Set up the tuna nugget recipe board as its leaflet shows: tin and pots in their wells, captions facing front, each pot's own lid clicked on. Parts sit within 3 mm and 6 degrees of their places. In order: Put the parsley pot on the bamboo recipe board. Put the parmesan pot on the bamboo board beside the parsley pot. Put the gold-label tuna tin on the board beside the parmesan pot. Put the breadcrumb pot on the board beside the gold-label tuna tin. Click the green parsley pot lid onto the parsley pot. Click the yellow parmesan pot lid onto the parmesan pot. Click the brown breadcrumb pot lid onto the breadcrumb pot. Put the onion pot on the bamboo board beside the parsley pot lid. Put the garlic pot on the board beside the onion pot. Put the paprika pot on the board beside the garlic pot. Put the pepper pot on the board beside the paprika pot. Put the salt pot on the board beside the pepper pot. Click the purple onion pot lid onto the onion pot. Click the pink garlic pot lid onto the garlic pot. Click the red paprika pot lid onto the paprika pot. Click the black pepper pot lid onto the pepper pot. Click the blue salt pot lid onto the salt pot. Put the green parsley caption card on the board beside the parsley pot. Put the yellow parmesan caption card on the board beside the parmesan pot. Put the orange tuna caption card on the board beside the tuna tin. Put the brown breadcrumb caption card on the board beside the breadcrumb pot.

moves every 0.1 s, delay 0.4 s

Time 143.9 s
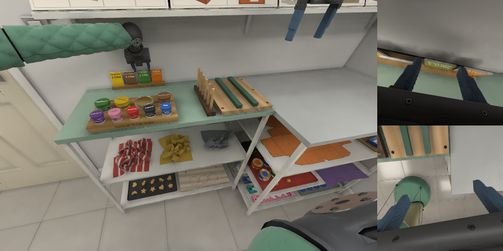C542 R589523378500600500594500533110e669486281 L437573446489583554598500520062e363521318

L498505503
L499504502
L499502501
L499501500
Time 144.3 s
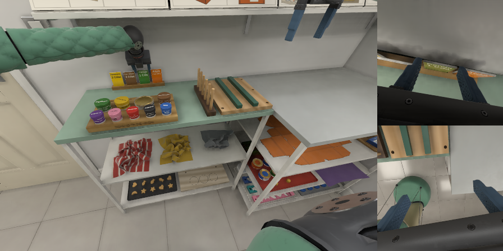C542 R589523378500600500594500533110e669486281 L437576448489582555598500520062e364523318

hold
hold
L500498499500500500486
hold
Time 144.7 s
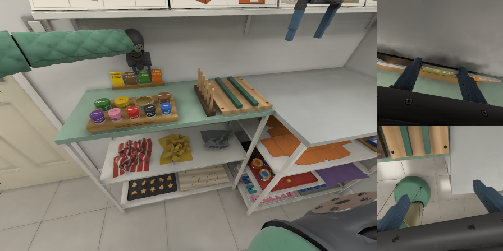C542 R589523378500600500594500533110e669486281 L436578449488582556598500520062e364524319

hold
L499498498
hold
hold
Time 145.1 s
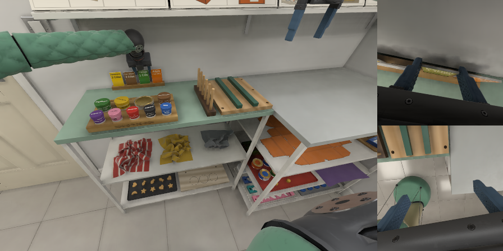C542 R589523378500600500594500533110e669486281 L437578450488582555598501520059e364524319

hold
L499492499
L500486499e507494503
L500483498e506494502
L501484495e504497502
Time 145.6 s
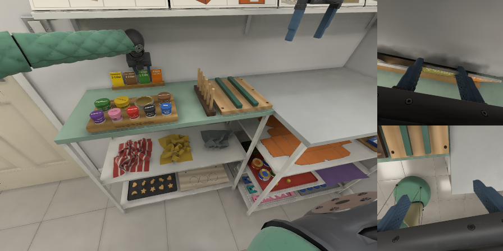C542 R589523378500600500594500533110e669486281 L436578449488582555598501520057e364524319

L503492485e498499498
L504500474e492500494
L499507461e482502487
L492508453e474502480
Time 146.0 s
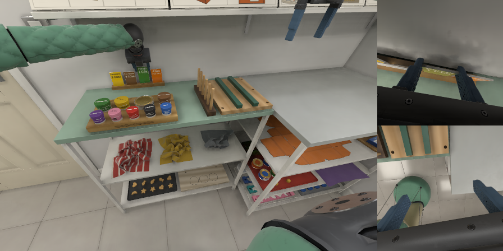C542 R589523377500600500594500533110e669486281 L437572449488582555598501520057e364521318

L482505451501500500500e470502475
L474501452e466501469
L467496456e467501467
L464493460e468503466
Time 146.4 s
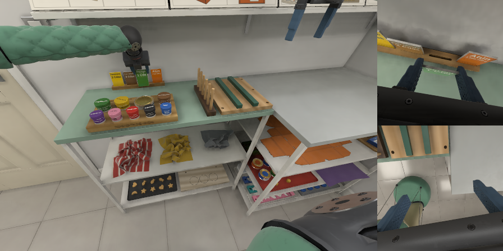C542 R589523377500600500594500533110e669486281 L436575434488582556598500520057e355519311

L462490463e470503465
L461488463e470500461
L465489466e475500464
L470491471500500500500e480501469
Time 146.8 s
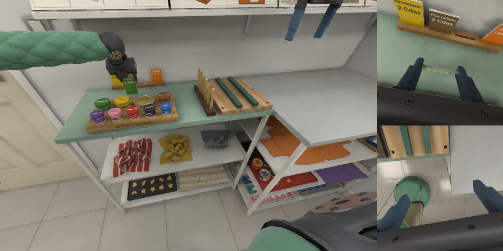C542 R589523378500600500594500533110e669486281 L423574415488581557598500520057e339519295

L478497479
L488501488
L495502495
L498500498
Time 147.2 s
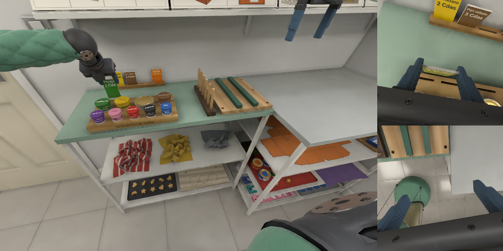C542 R589523378500600500594500533110e669486281 L408570400488581557598500520057e327518278

hold
hold
hold
hold
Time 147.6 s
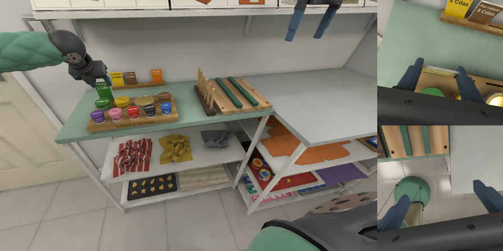C542 R589523378500600500594500533110e669486281 L405571397488582557598500520057e325519274

L500499499
L500501499501500500500
L499503498
L499504498
L500504499
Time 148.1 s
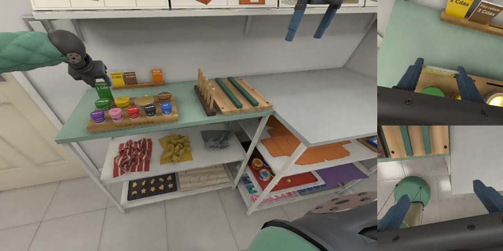C542 R589523378500600500594500533110e669486281 L405570397488581557598500520057e325519274

L500504499
L499504499
L499504499
L499504499
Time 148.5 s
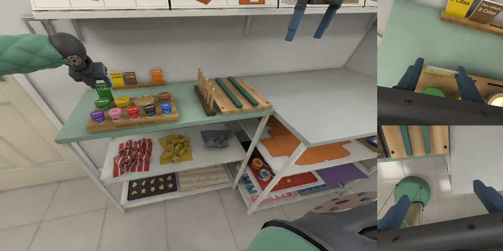C542 R589523378500600500594500533110e669486281 L405572397488581557598500520057e325521274

L500504499501500500500
L500503499
hold
hold
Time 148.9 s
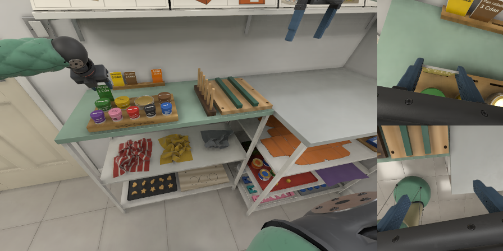C542 R589523378500600500594500533110e669486281 L405575397488581557598500520057e324522274

L499499499500500500510
L499499499500500500509
hold
hold
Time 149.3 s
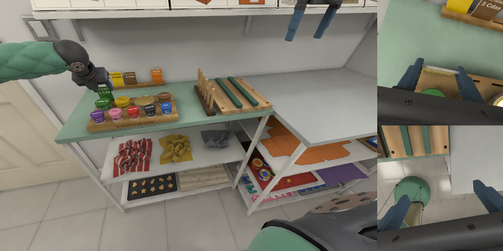C542 R589523378500600500594500533110e669486281 L405576397488581558598500520057e324523274

hold
hold
hold
hold
L500491496
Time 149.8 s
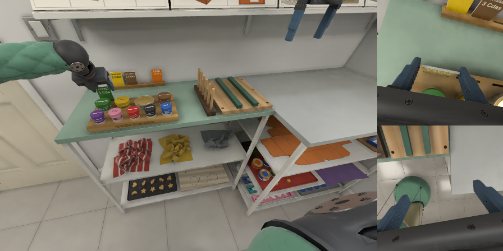C542 R589523378500600500594500533110e669486281 L405576397488581558598500520066e324523274

L501484493
L500481493e501492498
L499482497e502492500
L496488509e505497508
L494496524501500500497e508502516
L493505538e513505525
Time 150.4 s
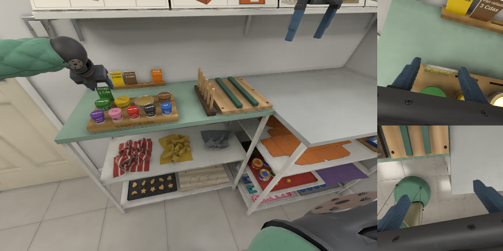C542 R589523378500600500594500533110e669486281 L405572396488581558598500519066e324520273

L493509547e517508532
L496508551e520508535
L498506551e523509537
L499502548502500500500e524509536
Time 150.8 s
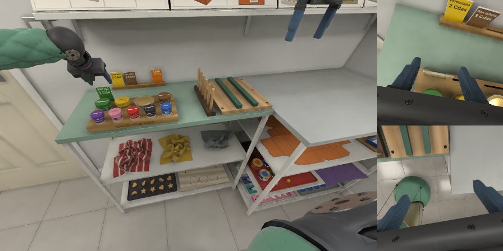C542 R589523378500600500594500533110e669486282 L404568401489581558598500519066e325519275

L499500545e524507533
L500498533
L500498520
L499497509
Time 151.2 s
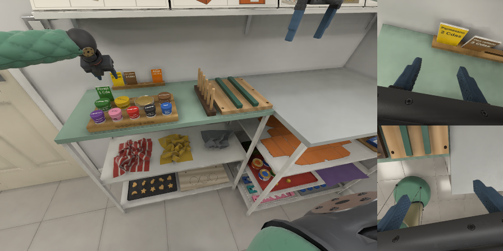C542 R589523378500600500594500533110e669486281 L402573426489581558598500519063e336522292

L499498501
hold
hold
L500501501
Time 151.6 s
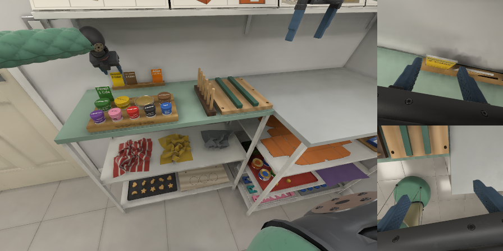C542 R589523378500600500594500533110e669486281 L402573439489580559598500519063e341523299

L499504503
L499507504
L498507504
L498505504
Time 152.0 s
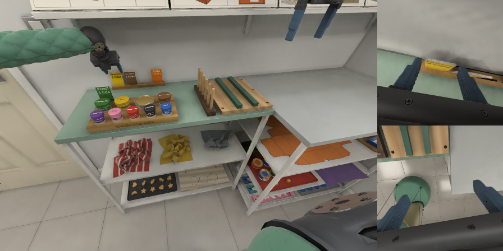C542 R589523378500600500594500533110e669486281 L402573439489580559598500519063e342523299

L499504503
L499502501
L499501500
L499500500500500500485
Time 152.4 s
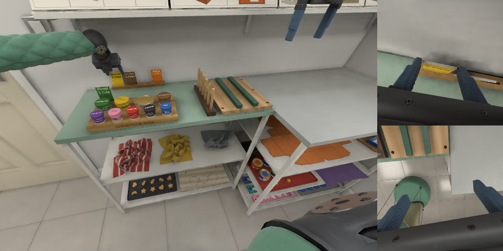C542 R589523378500600500594500533110e669486281 L402576441489580559598500519063e342525300

L500499499
hold
hold
hold
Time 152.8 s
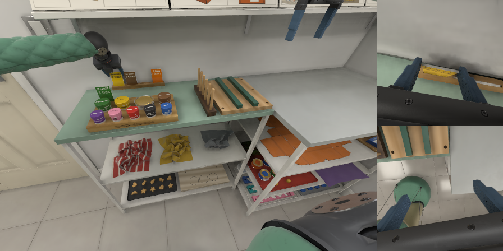C542 R589523378500600500594500533110e669486281 L401578442489580559598500519063e343526301

hold
L499493499
L499487499e505495504
L500482498
L501481496
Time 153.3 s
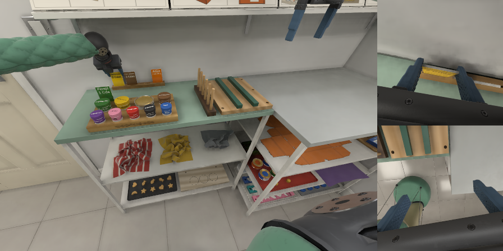C542 R589523378500600500594500533110e669486281 L402578442489580559598500519057e343526301

L502486488
L505492480
L509499470501500500500e492498490
L514504461e490497487
